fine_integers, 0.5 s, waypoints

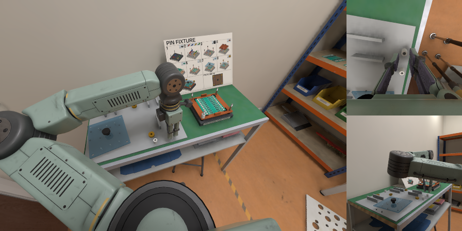R 541 -65 62, 0 0 -100, -96 -26 0, 25. Base. Camera 233 -15 504, 66 -13 -74, -19 -98 0
54060,-6507,6223,-24960,19045,-27,2546,0,0,0

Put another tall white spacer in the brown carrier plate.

54021,-6703,3223,-24980,19057,-14,2547,-14,29,2
